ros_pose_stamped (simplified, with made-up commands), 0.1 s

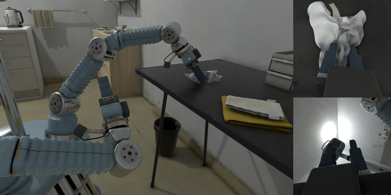R 449 -17 910, -57 61 55, -25 50 -83, 30. L 702 330 862, 59 17 -79, 28 -96 0, 25. Camera 741 -458 1104, -31 86 -41, 94 34 1
right_pose: {position: {x: 0.4494, y: -0.0174, z: 0.9105}, orientation: {x: -0.428, y: -0.209, z: 0.258, w: 0.841}}
right_gripper: {position: 0.0297}
left_pose: {position: {x: 0.7019, y: 0.3301, z: 0.8623}, orientation: {x: -0.936, y: -0.132, z: -0.323, w: 0.045}}
left_gripper: {position: 0.0248}

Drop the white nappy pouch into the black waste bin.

right_pose: {position: {x: 0.4495, y: -0.0173, z: 0.9104}, orientation: {x: -0.428, y: -0.209, z: 0.258, w: 0.841}}
left_pose: {position: {x: 0.7015, y: 0.3303, z: 0.8616}, orientation: {x: -0.936, y: -0.132, z: -0.324, w: 0.044}}
left_gripper: {position: 0.0208}
